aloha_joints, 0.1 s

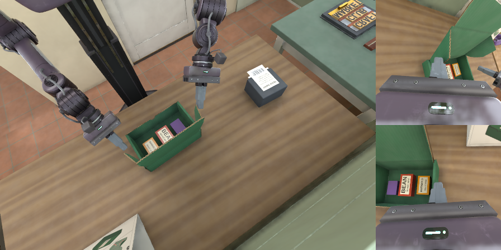R joints -24 2 -9 111 -2 -48 4, 451 -145 121, 61 14 -78, 11 -99 -8, 0. L joints 67 62 -111 106 0 -9 104, 517 145 187, 56 -54 -62, -32 -84 44, 0. Torso joints 901. Base. Camera 783 -28 732, -38 17 -91, 58 81 -9
[1.166, 1.081, -1.931, 1.847, 0.001, -0.160, 1.820, 0.00, -0.418, 0.029, -0.149, 1.945, -0.027, -0.846, 0.078, 0.00, 0.901, 0.000, 0.000, 0.000]

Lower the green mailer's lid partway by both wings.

[1.191, 1.081, -1.913, 1.813, -0.065, -0.109, 1.868, 0.00, -0.297, -0.083, 0.128, 1.920, -0.550, -0.951, 0.275, 0.00, 0.901, 0.000, 0.000, 0.000]
